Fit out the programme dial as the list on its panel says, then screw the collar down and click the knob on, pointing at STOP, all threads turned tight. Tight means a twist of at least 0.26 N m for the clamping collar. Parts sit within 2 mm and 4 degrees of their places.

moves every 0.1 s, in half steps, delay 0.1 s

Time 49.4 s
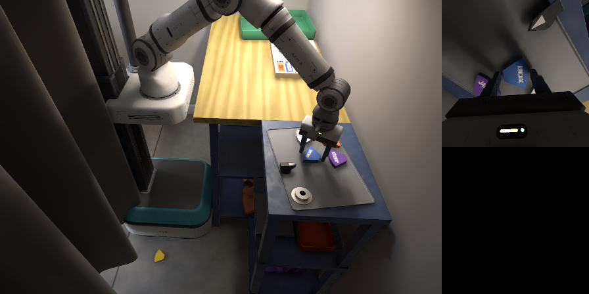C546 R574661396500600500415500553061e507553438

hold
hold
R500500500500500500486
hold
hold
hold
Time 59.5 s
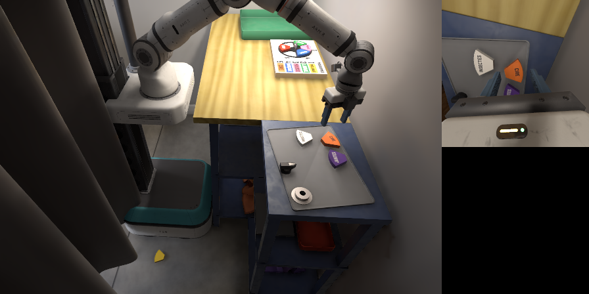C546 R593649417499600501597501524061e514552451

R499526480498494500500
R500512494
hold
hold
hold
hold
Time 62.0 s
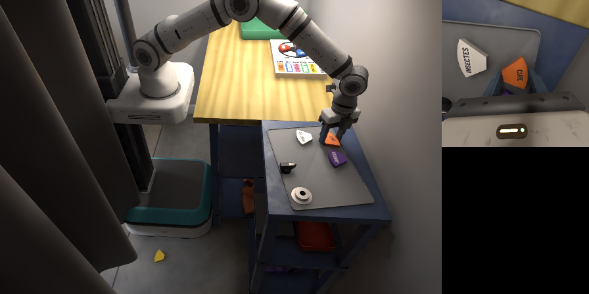C546 R593662413499600500596501528051e518560447

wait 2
R498486500500500500495
R498462500
R499436508500504498500
R500418520500510498500
R496420550500524500500
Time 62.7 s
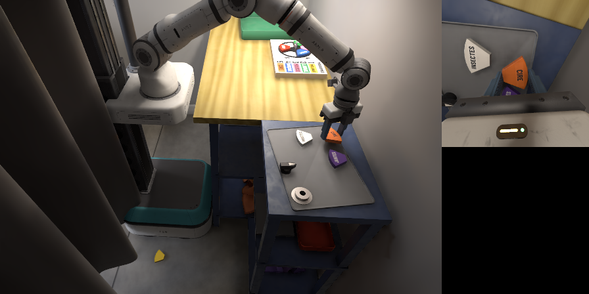C546 R593653414500600500597500526051e514554449

R495436589500542502500
R493458617502554502500
R494480629502560500500
R492496633500564500500
R492500635500564500500
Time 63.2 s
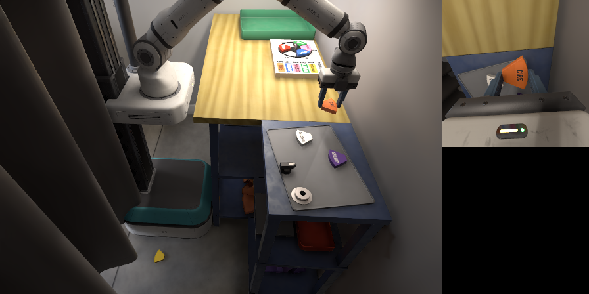C546 R592641437500600500599500489051e510544461

R492500635502564500500
R492500631502564500500
R492500633502564500500
R492498633502564500500
R492498633502566500500
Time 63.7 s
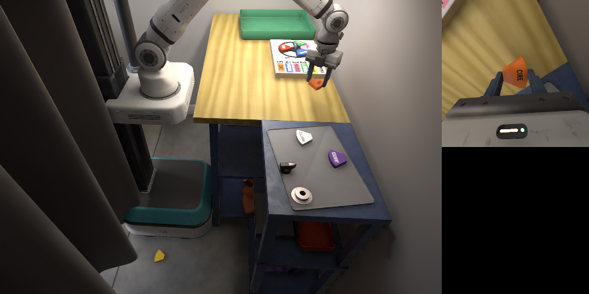C546 R590641473500600500576500436051e507539477

R492500633502566500500
R492500635502564500500
R492500633502564500500
R492500633502564500500
R492500633500564500500
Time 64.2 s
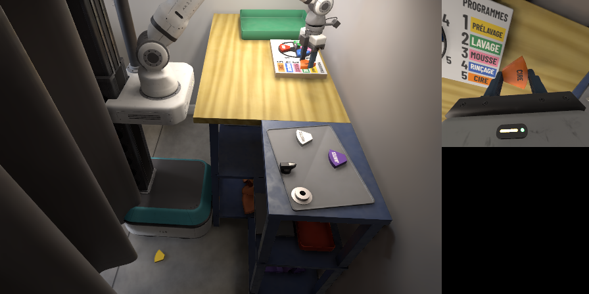C546 R588641508500600500528500404051e507539493

R492500633500564502500
R492500633502564500500
R491502627502562500500
R491504619502558500500
R493508599502550500500
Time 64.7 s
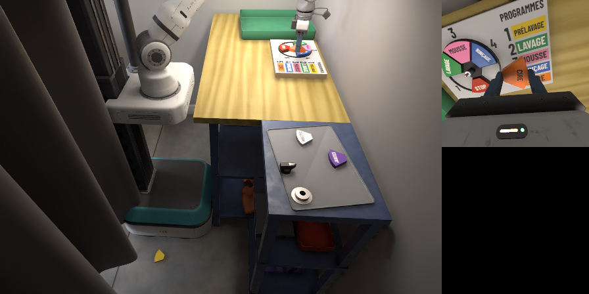C546 R586641543500600499471499404051e508545510

R497512570502536500500
R497510540502520500500
R499504516
R500500502500502500500
hold
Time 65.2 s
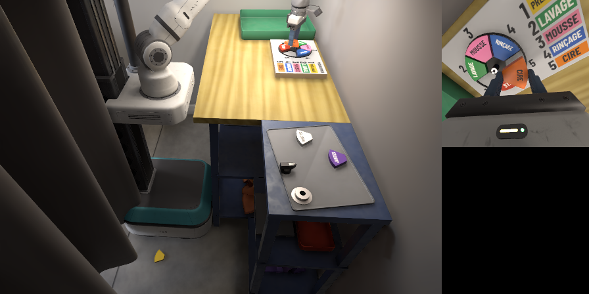C546 R586643560500600500445500416051e509551518

hold
R498522500
R500546500
R500550500
R500536500
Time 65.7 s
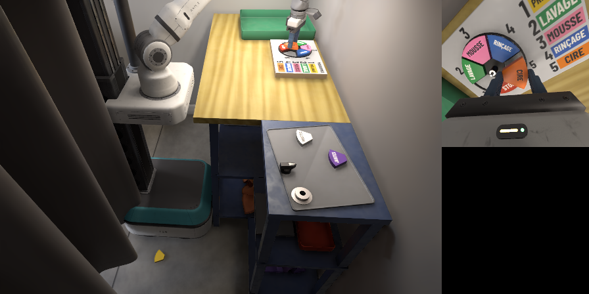C546 R586648560500600500445500416051e510553519

R498524500
R500518500
R500512500
R500508498
hold
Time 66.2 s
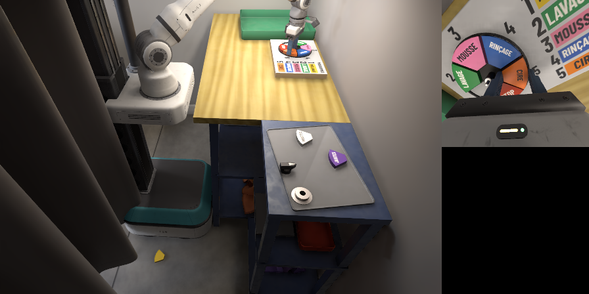C546 R586655560500600500445500416051e512555520

hold
hold
hold
R500500500500500500510
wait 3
R500496500
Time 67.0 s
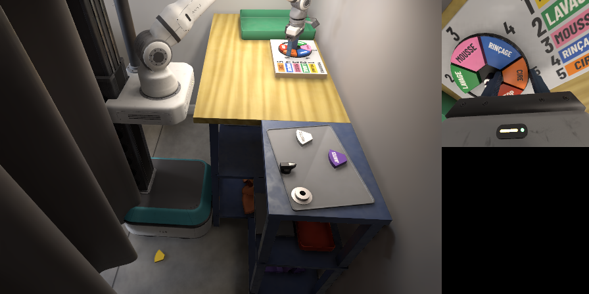C546 R586656559500600500445500416061e512555520

R500480500
R500462500
R498446500
R498440494
R487446465500502500500
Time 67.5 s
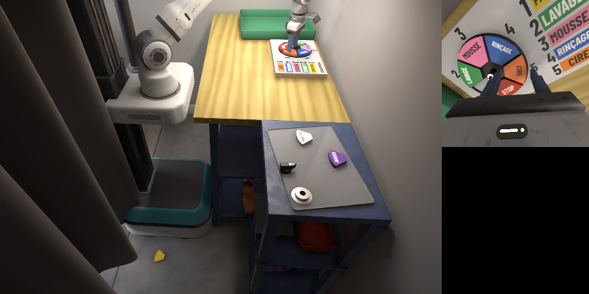C546 R586649559500600500445500416061e510553519

R477456428500504500500
R464466396500506500500
R459476383500508500500
R457488377500508500500
R456496373500508500500
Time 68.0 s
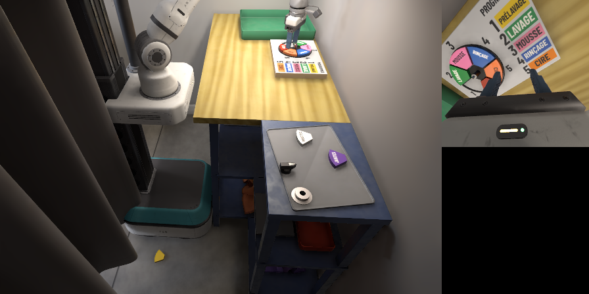C546 R579638540500600500442500419061e501538507

R456500373500506500500
R456500373498506502500
R456500373498506502500
R454500373500508502500
R455500375500508500500
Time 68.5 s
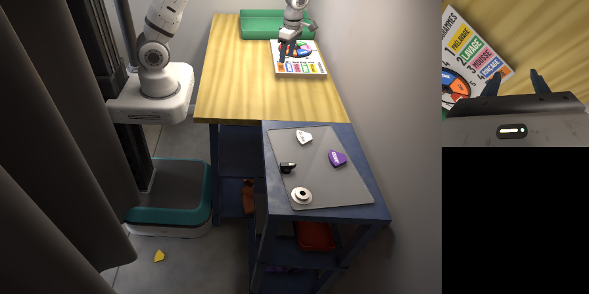C546 R567638506500600501437500422061e491527491

R453498375498508502500
R451498375498506502500
R449500376500508502500
R445500378500508502500
R443500380500508504500
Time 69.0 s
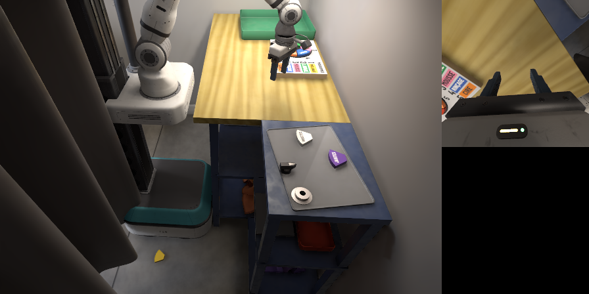C546 R554638474499600502431501427061e481521478

R439502380502508504500
R437506380502510504500
R437508380500510504500
R437512382500510504500
R437516382502510504500
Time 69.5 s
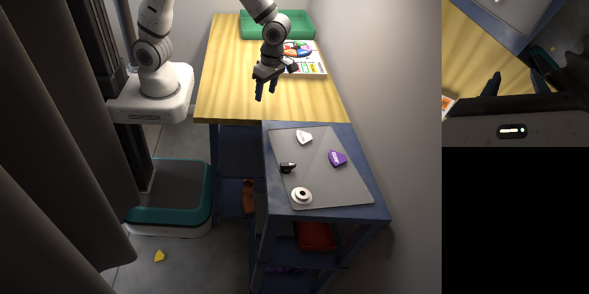C546 R535639439496600505425500434061e473520465

R437520384502510504500
R435524385502510504500
R431528387502510504500
R427532389502512504500
R422534396502514506500
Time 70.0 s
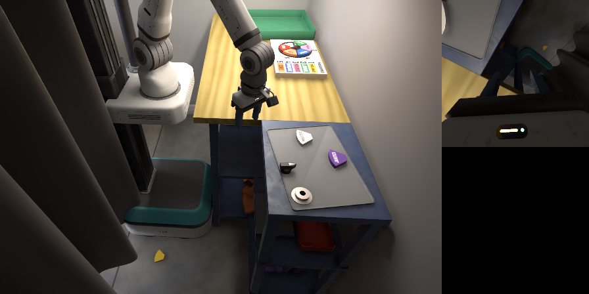C546 R520644413495600508420501440061e471522453

R416538402504516506500
R411544410504516504500
R402550427504518504500
R396556446506520506500
R391564462506522506500
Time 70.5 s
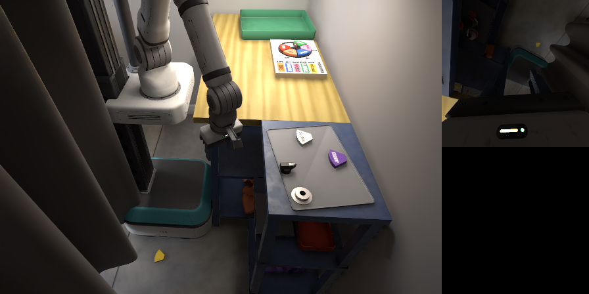C546 R496655389493599514412501453061e467528435

R392572474506524504500
R394580482506522504500
R400588483506520504500
R405594485504520504500
R409596485504520504500
